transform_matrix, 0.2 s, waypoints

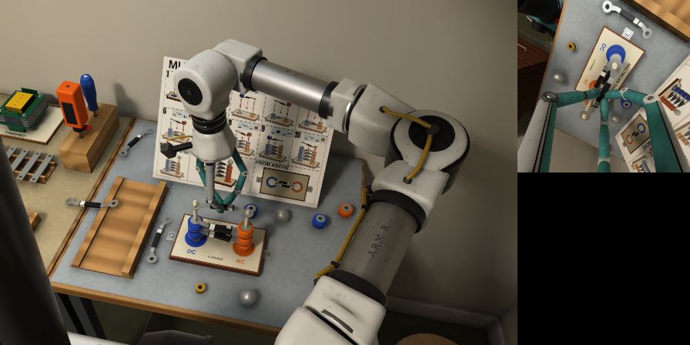R 488 -54 141, -5 -15 -99, 100 -2 -5, 5, tips 0 -13 199, 6 4 198, -5 5 198. Base. Camera -75 -163 870, 67 5 -74, 17 -98 9
matrix: 0.013 0.998 -0.055 0.488 0.989 -0.021 -0.149 -0.054 -0.150 -0.052 -0.987 0.141; gripper: 0.005; thumb: 0.000 -0.013 0.199; index: 0.006 0.004 0.198; middle: -0.005 0.005 0.198
base: 0.000 0.000 0.000

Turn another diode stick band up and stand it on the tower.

matrix: 0.013 0.998 -0.055 0.488 0.989 -0.021 -0.148 -0.054 -0.149 -0.052 -0.987 0.139; gripper: 0.007; thumb: 0.000 0.009 0.191; index: 0.000 -0.012 0.193; middle: 0.000 -0.010 0.194
